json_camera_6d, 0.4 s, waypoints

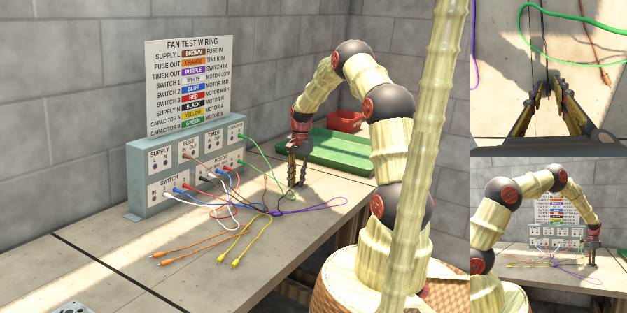R 236 93 1685, -2 92 39, -84 -23 49, 26. Base. Camera 681, 4 -94 -35
{"arm": {"position": [0.236, 0.093, 1.685], "rotation": [-0.542, 0.319, -0.777, -0.840, -0.225, 0.494], "gripper": 0.026}, "base": [0.000, 0.000, 0.000]}

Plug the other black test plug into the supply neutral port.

{"arm": {"position": [0.236, 0.096, 1.685], "rotation": [-0.543, 0.319, -0.777, -0.840, -0.223, 0.495], "gripper": 0.000}, "base": [0.000, 0.000, 0.000]}
